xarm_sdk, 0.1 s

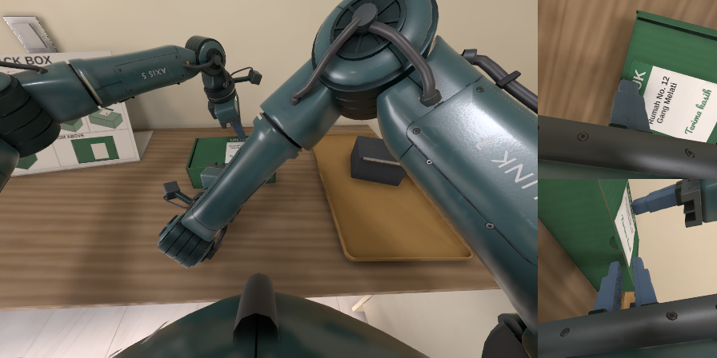R 454 45 977, 94 -29 -16, 17 1 98, 14. L 600 53 986, 22 -23 -95, -97 -10 -20, 0. Base. Camera 111 -4 1260, 73 -3 -68, -5 -100 0
right.set_servo_cartesian([454.5, 45.4, 976.9, 99.4, 3.7, 73.4])
right.set_gripper_position(110)
left.set_servo_cartesian([600.0, 53.5, 986.4, -168.1, -14.1, -87.0])
left.set_gripper_position(0)
base.move(0.0, 0.0, 0.0)

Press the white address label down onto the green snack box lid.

right.set_servo_cartesian([461.5, 46.0, 971.9, 99.5, 3.7, 73.4])
left.set_servo_cartesian([599.1, 53.5, 982.4, -168.4, -14.0, -87.0])
base.move(0.1, 0.1, 0.0)
